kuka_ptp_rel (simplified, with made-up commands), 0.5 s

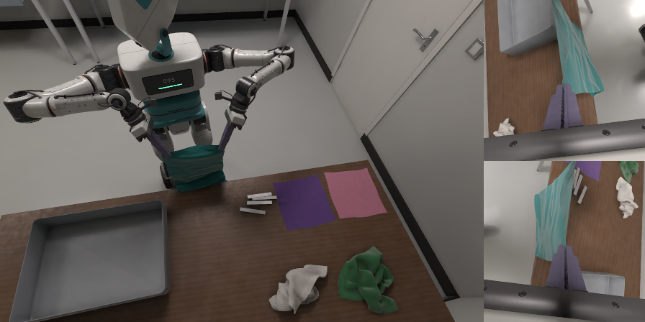R joints 117 51 -93 130 90 -67 -3, 429 -89 1075, 45 35 -82, 89 -15 43, 2. L joints 113 58 -94 117 105 -63 -45, 464 126 1074, 32 -47 -82, -89 15 -43, 2. Torso joints 347. Base. Camera 987 -40 1888, -46 23 -86, 35 93 6

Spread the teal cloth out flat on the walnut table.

R: PTP_REL {A1 -7.60, A2 -0.08, A3 -7.08, A4 2.59, A5 -10.71, A6 1.83, A7 4.15}
R: GRIP(3.0)
L: PTP_REL {A1 -5.87, A2 -4.30, A3 -6.55, A4 2.88, A5 -11.71, A6 4.88, A7 8.69}
L: GRIP(3.0)
SET_torso({t1 -1.3})
